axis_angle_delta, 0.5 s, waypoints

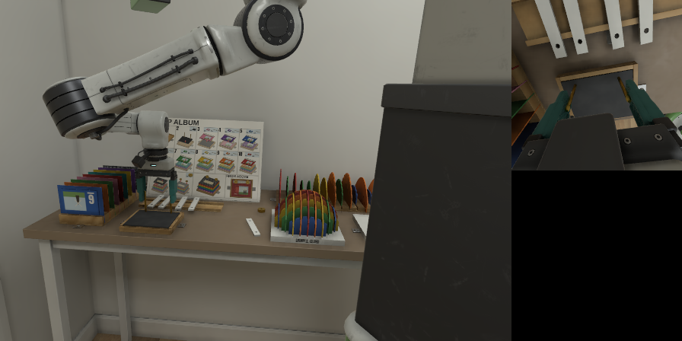R 713 133 40, 0 0 -100, -55 -84 0, 85. Base. Camera -217 330 372, 84 -49 -25, -49 -87 4

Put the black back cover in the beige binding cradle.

position: -0.1 -0.1 -0.5; gripper: 9.4
